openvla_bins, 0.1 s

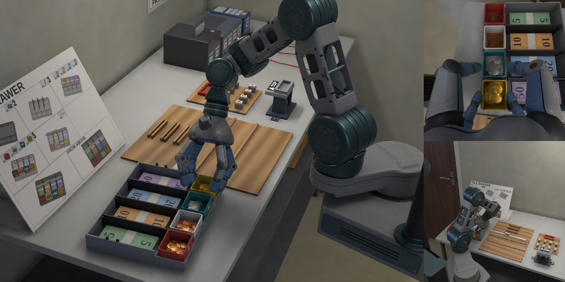R -21 98 1430, -18 98 -1, -53 -9 85, 79, tips 0 -47 158, 47 0 158, 0 50 158, -50 0 158. Camera 909, 4 -85 -53

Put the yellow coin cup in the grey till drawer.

128 128 128 128 128 128 102 128 128 128 128 128 128 128 128 128 129 128 128
